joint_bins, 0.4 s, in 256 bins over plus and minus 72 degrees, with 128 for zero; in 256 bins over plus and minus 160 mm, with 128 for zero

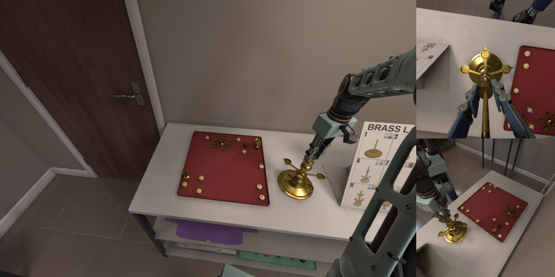R joints 9 31 7 93 -4 57 -39, 553 -40 211, 0 0 -100, -62 79 0, 27. Torso joints 408. Camera -5 166 727, 66 27 -70, 38 -93 0

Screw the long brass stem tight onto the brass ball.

114 128 109 128 140 128 207 0 128
